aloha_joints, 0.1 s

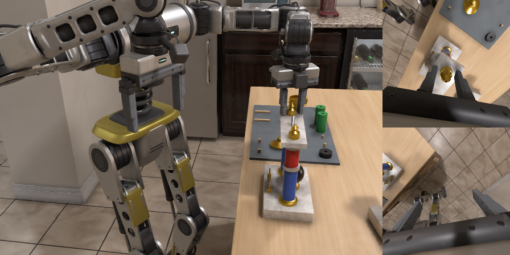R joints 115 66 -90 104 -74 109 -138, 393 -320 366, 0 0 -100, 0 -100 0, 110. L joints 89 34 -84 98 -90 95 -156, 450 124 232, 0 0 -100, 65 76 0, 37. Torso joints 462. Camera 886 -790 668, -59 68 -44, 76 65 -3
[1.552, 0.599, -1.467, 1.718, -1.571, 1.665, -2.726, 0.34, 2.002, 1.144, -1.569, 1.820, -1.289, 1.905, -2.417, 1.00, 0.462]

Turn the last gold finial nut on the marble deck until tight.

[1.552, 0.600, -1.467, 1.718, -1.571, 1.664, -2.734, 0.34, 2.003, 1.145, -1.568, 1.820, -1.289, 1.905, -2.417, 1.00, 0.462]
